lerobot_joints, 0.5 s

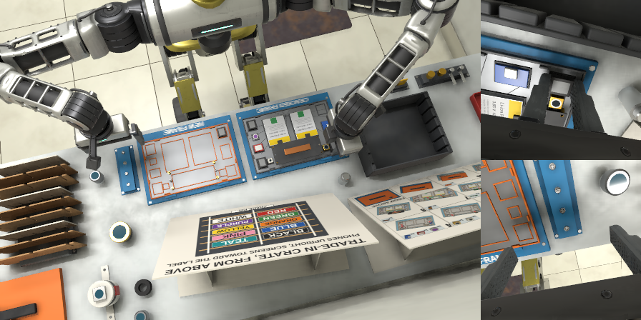R joints 108 85 -90 136 -76 101 -127, 282 -305 81, 0 0 -100, -1 -100 0, 110. L joints 114 56 -117 115 -81 78 -35, 396 236 15, 0 0 -100, 100 -1 0, 25. Torso joints 232. Base. Camera 668 -67 989, -29 5 -96, 25 97 -2
{"right_j1.pos": 107.7, "right_j2.pos": 84.5, "right_j3.pos": -89.7, "right_j4.pos": 135.7, "right_j5.pos": -75.8, "right_j6.pos": 101.2, "right_j7.pos": -126.9, "right_grip.pos": 100, "left_j1.pos": 113.5, "left_j2.pos": 55.8, "left_j3.pos": -116.8, "left_j4.pos": 115.2, "left_j5.pos": -80.8, "left_j6.pos": 78.3, "left_j7.pos": -35.3, "left_grip.pos": 23, "t1.pos": 232.3, "forward.pos": 0.0, "left.pos": 0.0, "turn_left.pos": 0.0}

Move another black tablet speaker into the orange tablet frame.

{"right_j1.pos": 107.7, "right_j2.pos": 84.6, "right_j3.pos": -89.7, "right_j4.pos": 135.7, "right_j5.pos": -75.8, "right_j6.pos": 101.2, "right_j7.pos": -127.0, "right_grip.pos": 100, "left_j1.pos": 115.1, "left_j2.pos": 53.7, "left_j3.pos": -114.6, "left_j4.pos": 114.8, "left_j5.pos": -78.2, "left_j6.pos": 80.3, "left_j7.pos": -33.7, "left_grip.pos": 19, "t1.pos": 232.3, "forward.pos": -0.1, "left.pos": 0.0, "turn_left.pos": 0.0}
